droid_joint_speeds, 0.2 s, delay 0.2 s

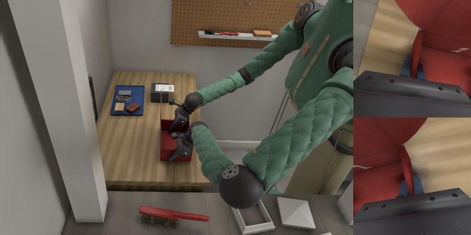R joints 17 32 -47 110 12 -76 48, 685 -125 804, 51 3 -86, 6 -100 0, 9. L joints 63 37 -107 111 19 -71 101, 670 100 807, 56 4 -83, 8 -100 0, 10. Torso joints 847. Base. Camera 663 1015 1771, 0 -79 -62, -100 -4 6

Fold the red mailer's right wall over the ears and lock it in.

[0.00, 0.06, 0.02, 0.18, -0.08, 0.01, -0.01, 0.77, 0.12, 0.06, 0.02, 0.16, 0.24, -0.03, -0.10, 0.77, 0.002, 0.000, 0.000, 0.00]
